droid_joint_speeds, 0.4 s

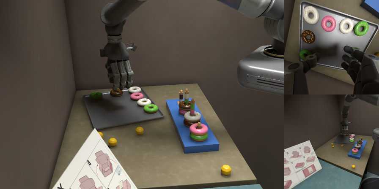R joints -44 57 -44 83 -115 -68 30, 673 183 119, 0 3 -100, -92 40 1, 69, tips 0 -48 175, 30 45 178, 0 45 178, -30 45 178. Torso joints 809. Camera -207 1144 629, 56 -72 -40, -80 -60 -3

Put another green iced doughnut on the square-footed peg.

[0.45, 0.50, 0.08, -1.03, 0.13, -0.37, 0.81, 0.54, 0.000, 0.000, 0.000, 0.000, 0.000, 0.000, 0.000, 0.000, 0.000, 0.000, 0.000, 0.000, 0.000]
